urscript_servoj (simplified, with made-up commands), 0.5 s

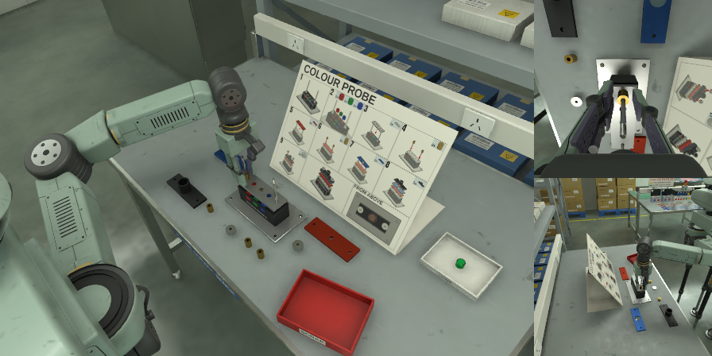R joints -80 104 81 104 75 96 65, 658 213 94, 0 0 -100, 100 -2 0, 28. Torso joints 588. Base. Camera 267 -413 820, 41 56 -72, 73 -67 -11
servoj([-1.3939, 1.8086, 1.4092, 1.8105, 1.3011, 1.6670, 1.1396])
rq_move(196)
set_torso([0.588])
set_base([0.000, 0.000, 0.0000])

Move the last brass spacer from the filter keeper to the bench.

servoj([-1.3912, 1.8086, 1.4101, 1.8069, 1.3016, 1.6672, 1.1406])
rq_move(234)
set_base([0.000, 0.000, -0.0001])
